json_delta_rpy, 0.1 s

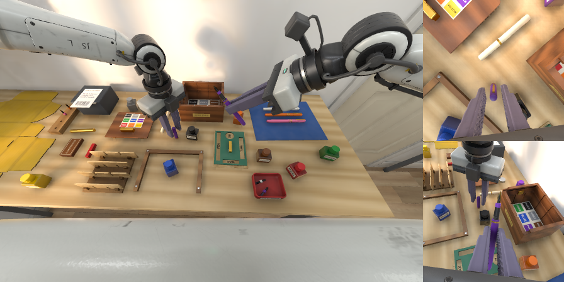R 441 -58 182, 30 64 -71, 91 -42 0, 12. L 463 137 49, 0 0 -100, 81 -59 0, 29. Base. Head 0 56. Camera 141 0 454, 56 0 -83, 0 -100 0

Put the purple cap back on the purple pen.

{"right": {"grip": 0.00}, "left": {"grip": 0.00}}
